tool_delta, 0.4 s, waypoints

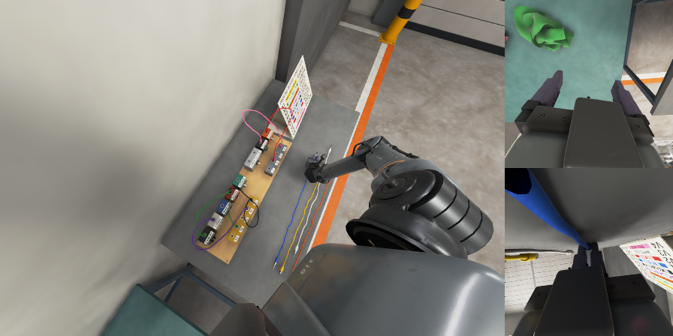R 394 957 447, 36 57 74, -90 0 44, 12. L -447 754 -495, 0 100 0, 71 0 71, 94. Base. Head -45 68. Camera 976, 0 93 37, 100 0 0

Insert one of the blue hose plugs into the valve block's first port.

R415507428520521539488 L500500499 B500500500
